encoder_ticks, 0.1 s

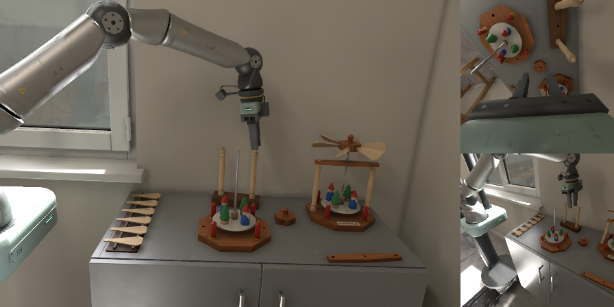R joints -32 45 -8 63 -1 66 42, 646 296 228, 15 -4 -99, 26 97 0, 33. Torso joints 524. Camera 522 -693 492, 5 96 -29, 100 -4 5
1681,2557,1959,2761,2039,2800,2528,33,524

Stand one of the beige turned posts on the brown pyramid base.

1636,2603,1955,2675,2029,2832,2578,36,524
